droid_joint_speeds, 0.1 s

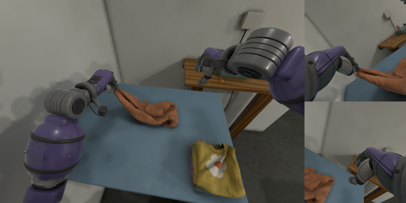R joints 93 47 -68 121 38 -75 70, 548 -100 262, 25 15 -96, 97 5 26, 43, tips 15 18 124, 21 76 125, 4 76 125, -13 76 121. L joints 26 15 4 127 19 -61 -1, 530 215 182, 53 -6 -85, -84 11 -53, 0, tips 12 -49 121, 22 -46 124, 3 -49 126, -13 -47 122. Torso joints 459. Base. Head 8 48. Camera 152 11 544, 66 9 -74, 14 -99 0

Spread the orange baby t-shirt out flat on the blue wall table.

[0.00, -0.02, 0.00, -0.01, -0.01, -0.01, 0.00, 0.55, 0.000, 0.000, 0.000, 0.000, 0.000, 0.000, 0.000, 0.000, 0.000, 0.000, 0.000, 0.000, 0.00, 0.00, 0.00, 0.00, 0.01, 0.00, 0.00, 1.00, 0.000, 0.000, 0.000, 0.000, 0.000, 0.000, 0.000, 0.000, 0.000, 0.000, 0.000, 0.000, 0.000, 0.000, 0.000, -0.01, 0.00, 0.00]
